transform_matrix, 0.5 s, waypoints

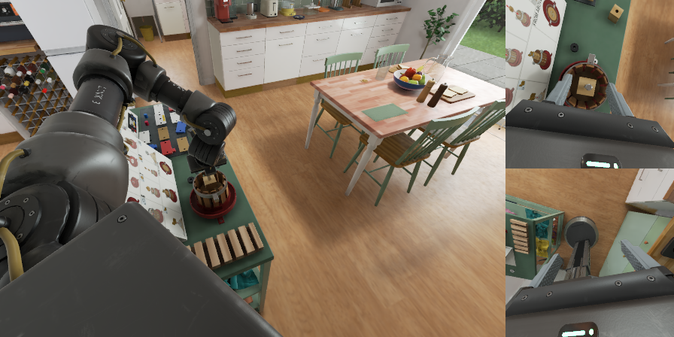R 322 -215 495, 0 0 -100, 0 -100 0, 110. L 421 494 197, 25 46 -85, 87 -49 0, 64. Base. Head 38 46. Camera 113 50 737, 54 43 -73, 62 -78 0
right matrix: 1.000 -0.002 0.000 0.322 -0.002 -1.000 0.001 -0.215 0.000 -0.001 -1.000 0.495; gripper: 0.110
left matrix: 0.422 0.871 0.253 0.421 0.742 -0.492 0.455 0.494 0.521 -0.004 -0.854 0.197; gripper: 0.064
base: 0.000 0.000 0.000
head: 0.670 0.811

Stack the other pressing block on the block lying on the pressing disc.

right matrix: 1.000 -0.002 0.000 0.322 -0.002 -1.000 0.002 -0.215 0.000 -0.002 -1.000 0.494
left matrix: 0.427 0.867 0.256 0.478 0.740 -0.498 0.453 0.513 0.521 -0.004 -0.854 0.273
base: 0.000 0.000 0.001
